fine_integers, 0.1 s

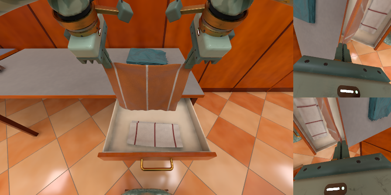R 499 -134 1063, 42 1 -91, 91 -1 42, 2. L 503 122 1063, 43 0 -90, -90 0 -43, 3. Base. Head 0 48. Camera 215 -2 1220, 67 0 -74, 0 -100 0
49945,-13437,106312,19929,19752,4489,231,50257,12217,106331,-19779,19721,-4446,254,0,0,0,-8,8352

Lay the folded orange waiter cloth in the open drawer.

49936,-13294,106311,19928,19758,4454,0,50256,12365,106304,-19800,19735,-4447,0,24,-2222,3,-8,8350
